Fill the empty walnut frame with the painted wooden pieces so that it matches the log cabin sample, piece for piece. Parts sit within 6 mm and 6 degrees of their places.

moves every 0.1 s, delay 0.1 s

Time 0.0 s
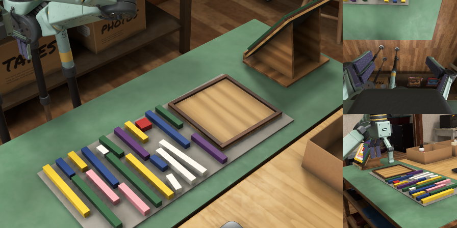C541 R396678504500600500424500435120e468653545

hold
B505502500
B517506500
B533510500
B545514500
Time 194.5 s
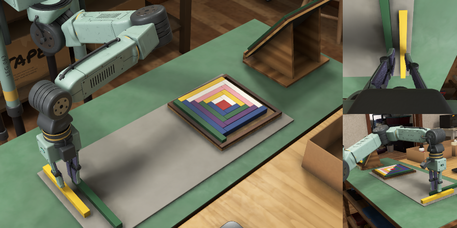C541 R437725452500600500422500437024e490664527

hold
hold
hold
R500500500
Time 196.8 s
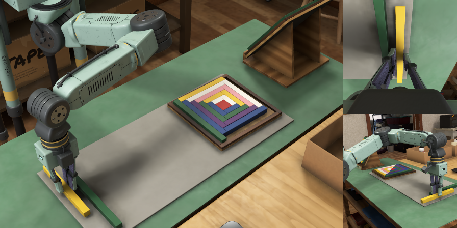C541 R436728452500600500423500436017e489665525

R515481512
R528488522
R539493530e518498541
R546496534e519499548
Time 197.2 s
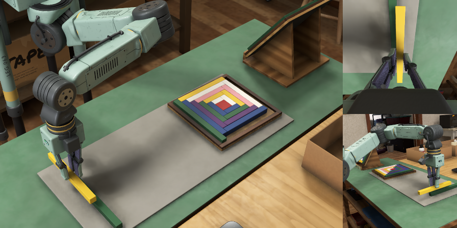C541 R442720456500600500423500436017e492662532

R545498534e517502548
R544499534e514505547
R544500534e511505547
R544500534501501500500e508505546
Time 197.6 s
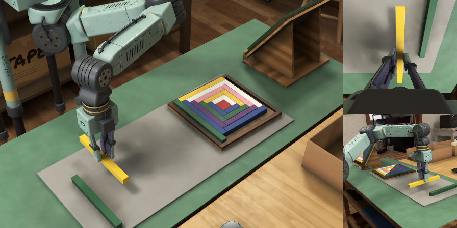C541 R461719470500600499423499436017e500663553

R545500534
R546501535
R545500534500500499500e501508543
R546500535e498506542
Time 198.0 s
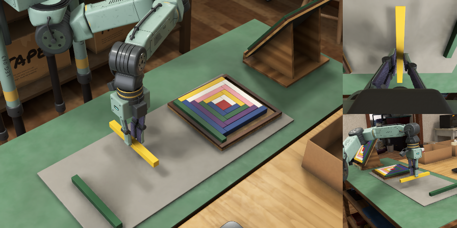C541 R482719486499600500423499437017e503667577

R544500534e497507539
R544500533e496507535
R545500534501501500500e495507531
R545500535e493505531
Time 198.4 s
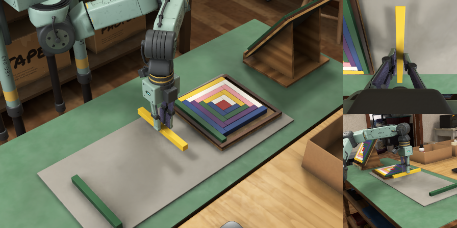C541 R498719498500600499423499437017e502670589

R545500534e493506528
R544500534e493506525
R544500534e494506521
R545500534e494506519
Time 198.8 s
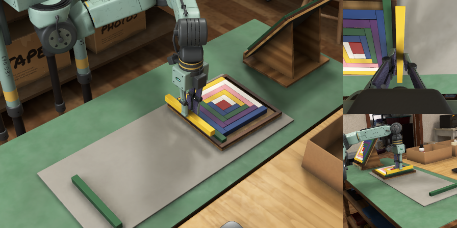C541 R517719513499600500422499437017e499672600

R546500534e495504514
R545501534500501499500e495504513
R545500534e496503510
R545500534e498503506
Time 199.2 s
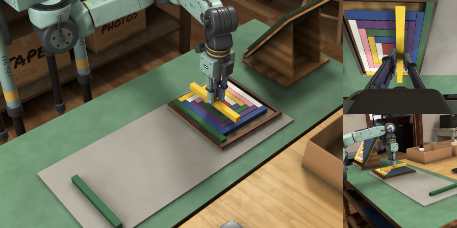C541 R536719527499600500422499438017e497675607

R545502534e499503503
R539504530e500502501
R533504525
R524503517
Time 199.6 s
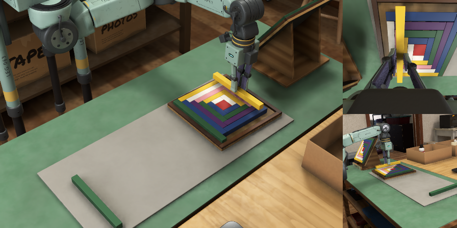C541 R554720540499600499422499438017e497676608

R515503510
R507502504
hold
hold
